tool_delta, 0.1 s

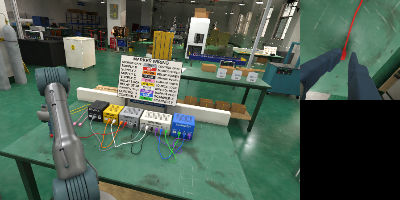R -536 635 836, 4 96 -27, 13 -28 -95, 21. Base. Camera 1481, 3 41 91, 100 -8 0

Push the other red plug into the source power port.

R501496517500500499500 B500500500
